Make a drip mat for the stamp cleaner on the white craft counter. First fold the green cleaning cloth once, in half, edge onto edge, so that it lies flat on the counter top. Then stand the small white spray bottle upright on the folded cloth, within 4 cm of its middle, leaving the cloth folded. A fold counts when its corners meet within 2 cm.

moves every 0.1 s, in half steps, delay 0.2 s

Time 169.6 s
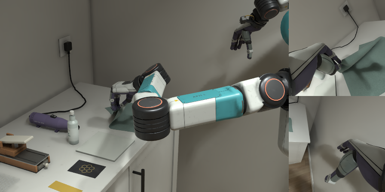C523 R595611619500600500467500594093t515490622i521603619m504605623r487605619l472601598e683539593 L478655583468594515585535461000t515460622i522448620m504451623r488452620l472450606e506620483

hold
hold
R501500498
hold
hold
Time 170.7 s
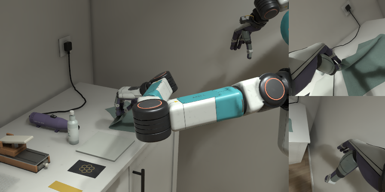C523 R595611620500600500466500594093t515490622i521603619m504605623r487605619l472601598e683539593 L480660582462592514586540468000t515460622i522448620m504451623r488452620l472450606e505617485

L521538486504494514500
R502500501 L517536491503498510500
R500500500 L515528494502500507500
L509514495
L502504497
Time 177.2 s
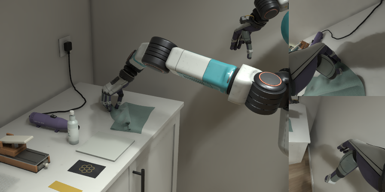C523 R595611619500600500467500594093t515490622i521603619m504605623r487605619l472601598e683539593 L467671621500600500596500527016t514472622i522441622m504440623r488441620l472438608e513594552

Lt501492499i499495501m500505500r500506500l500504500
Li500494501m500505500r500506500l500505499
Lt501494500m500505500r500506500l500505499
Lt501494500m500505500l500505499
Lt501494500i500499500m500505500l501500500
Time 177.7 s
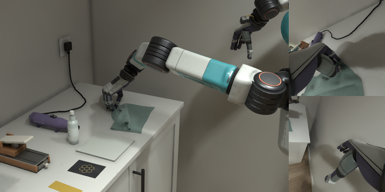C523 R595611620500600500467500594093t515490622i521603619m504605623r487605619l472601598e683539593 L468671621500600500596500527008t514465622i521435623m504448623r487450620l472446607e513595553

Lt501493500l501500500
Lt500493499l500503500
Lt500492499i500499500
Lt500492499
Lt500492499
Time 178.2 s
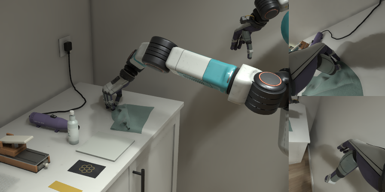C523 R595611620500600500467500594093t515490622i521603619m504605623r487605619l472601598e683539593 L468671621500600500596500527004t515461623i521434623m504450624r487452620l472449606e513594553

Lr500499500l500499500
L498506496t501490495i499503499m500505497r500497500l500497501
Lt502483492i499507499m501507496
L497506495t502479489i499510498m501509495
Lt501483492
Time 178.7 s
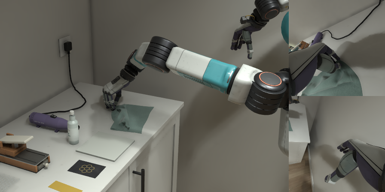C523 R595611620500600500467500594093t515490622i521603619m504605623r487605619l472601598e683539593 L468671621499600500596500527000t517455622i521437622m504451624r487450620l472448607e513594553

L500500497t499486493m501507497
L503486500498502499500
L507466501500504500500
L520450503500508503500
L532446505498516509500
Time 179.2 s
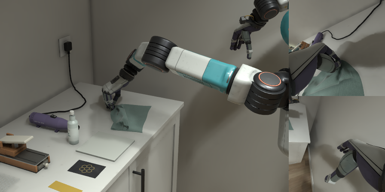C523 R595611620500600500466500594093t515490622i521603619m504605623r487605619l472601598e683539593 L468668621500600500597500526000t519451620i520438622m505452623r487449620l472447607e513593552

L541452507497522513500
L548460507498526516500
L552466505499526517500
L556472506500526520500
L559482506500524520500
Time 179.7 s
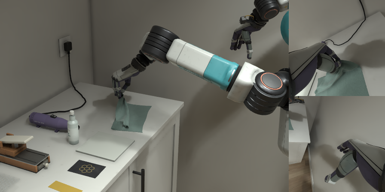C523 R595611619500600500467500594093t515490622i521603619m504605623r487605619l472601598e683539593 L479656623487599500599513505000t519451620i521438622m505452623r487449620l472447607e513583546

L562492508500522520500e506488502
L556500506501518518500
L542504505502514514500
L526504503501508508500
L511502499
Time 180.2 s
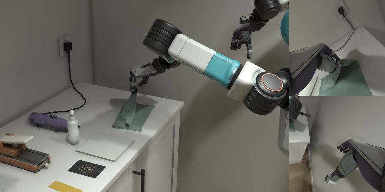C523 R595611620500600499466501594093t515490622i521603619m504605623r487605619l472601598e683539593 L493654625469595505594531487000t519451620i520438622m505452623r487449620l472447607e515579547

hold
hold
hold
L502498501
L503500502
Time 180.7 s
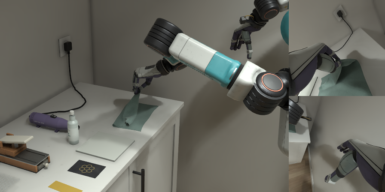C523 R595611619500600500466500594093t515490622i521603619m504605623r487605619l472601598e683539593 L494654625468595505594532486000t519451620i520438622m505452623r487449620l472447607e515579547

L510512503499506504500
L518526506501510508500
L522534507503512510500
L524536509503512510500
L525538510503508510500
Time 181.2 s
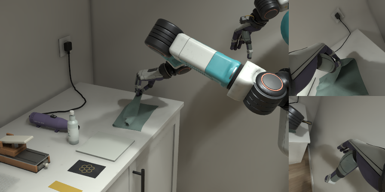C523 R595611620500600500467500594093t515490622i521603619m504605623r487605619l472601598e683539593 L498659627464593508591537480000t519451620i520438622m505452623r487449620l472447607e516581551

L525538510503504510500
L523536510503502510500
L518528506502500507500
L510514503
hold
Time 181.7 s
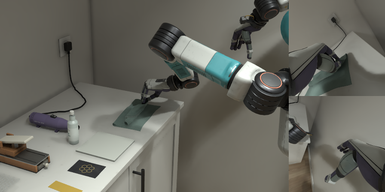C523 R595611620500600500467500594093t515490622i521603619m504605623r487605619l472601598e683539593 L504669629456589511586545477000t519451620i520438622m505452623r487449620l472447607e520586560

hold
hold
R501498498
L501498498
R500500500
